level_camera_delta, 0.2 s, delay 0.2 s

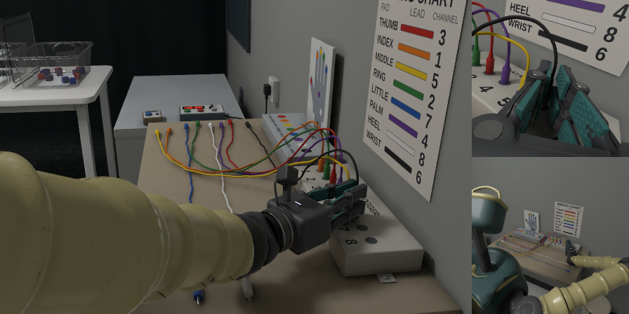R 186 343 651, 81 0 59, 59 1 -81, 10. Base. Camera 1219, 0 38 92, 100 0 0

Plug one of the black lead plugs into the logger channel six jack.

R500514501500500500490
